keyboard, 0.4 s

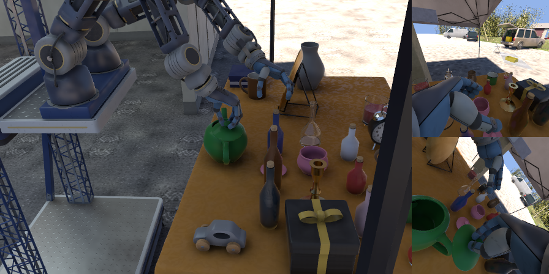R 27 513 942, 0 100 0, 100 0 3, 7, tips 14 28 104, 18 43 103, 2 51 106, -11 43 103. L 163 464 1000, -9 64 -76, -99 -1 11, 66, tips 13 0 104, 18 -78 105, 3 -78 105, -10 -79 103. Camera 699, -3 51 86, 100 7 0

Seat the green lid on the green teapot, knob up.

R> a4 r11 w80 q14 x7 thumb -1 0 0 index 0 1 1 middle 0 -1 0
